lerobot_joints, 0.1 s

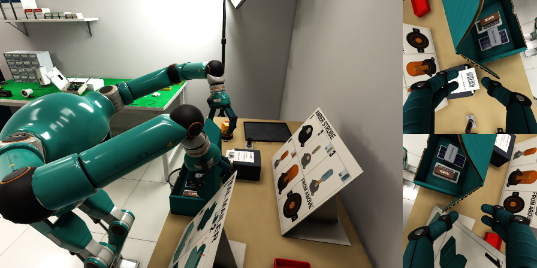R joints 121 69 -70 83 110 -80 20, 616 -159 199, 18 36 -91, 89 34 31, 40, tips 0 -29 145, 12 28 146, -12 28 146. L joints 121 68 -70 86 -72 79 -153, 610 148 196, 20 -34 -92, -91 29 -30, 40, tips 0 29 145, 12 -28 147, -12 -28 147. Torso joints 363. Base. Camera 691 -655 615, -18 86 -48, 98 19 -2
{"right_j1.pos": 121.2, "right_j2.pos": 68.5, "right_j3.pos": -70.4, "right_j4.pos": 82.7, "right_j5.pos": 109.6, "right_j6.pos": -80.2, "right_j7.pos": 20.4, "right_grip.pos": 32, "right_thumb_x.pos": 0.0, "right_thumb_y.pos": -29.1, "right_thumb_z.pos": 145.0, "right_index_x.pos": 11.5, "right_index_y.pos": 28.0, "right_index_z.pos": 146.3, "right_middle_x.pos": -11.5, "right_middle_y.pos": 28.3, "right_middle_z.pos": 146.2, "left_j1.pos": 121.2, "left_j2.pos": 68.3, "left_j3.pos": -70.2, "left_j4.pos": 86.0, "left_j5.pos": -72.5, "left_j6.pos": 79.5, "left_j7.pos": -153.3, "left_grip.pos": 32, "left_thumb_x.pos": 0.0, "left_thumb_y.pos": 29.3, "left_thumb_z.pos": 145.3, "left_index_x.pos": 11.5, "left_index_y.pos": -27.9, "left_index_z.pos": 146.8, "left_middle_x.pos": -11.5, "left_middle_y.pos": -28.0, "left_middle_z.pos": 146.8, "t1.pos": 363.3, "forward.pos": 0.0, "left.pos": 0.0, "turn_left.pos": 0.0}

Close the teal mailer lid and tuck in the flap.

{"right_j1.pos": 119.7, "right_j2.pos": 69.3, "right_j3.pos": -69.0, "right_j4.pos": 85.1, "right_j5.pos": 111.9, "right_j6.pos": -78.6, "right_j7.pos": 21.8, "right_grip.pos": 32, "right_thumb_x.pos": 0.0, "right_thumb_y.pos": -29.2, "right_thumb_z.pos": 145.0, "right_index_x.pos": 11.5, "right_index_y.pos": 27.2, "right_index_z.pos": 146.3, "right_middle_x.pos": -11.5, "right_middle_y.pos": 28.4, "right_middle_z.pos": 146.2, "left_j1.pos": 119.6, "left_j2.pos": 69.2, "left_j3.pos": -68.7, "left_j4.pos": 88.7, "left_j5.pos": -70.4, "left_j6.pos": 77.3, "left_j7.pos": -152.4, "left_grip.pos": 33, "left_thumb_x.pos": 0.0, "left_thumb_y.pos": 30.3, "left_thumb_z.pos": 145.3, "left_index_x.pos": 11.5, "left_index_y.pos": -28.0, "left_index_z.pos": 146.7, "left_middle_x.pos": -11.5, "left_middle_y.pos": -29.0, "left_middle_z.pos": 146.8, "t1.pos": 363.3, "forward.pos": 0.0, "left.pos": 0.0, "turn_left.pos": 0.0}
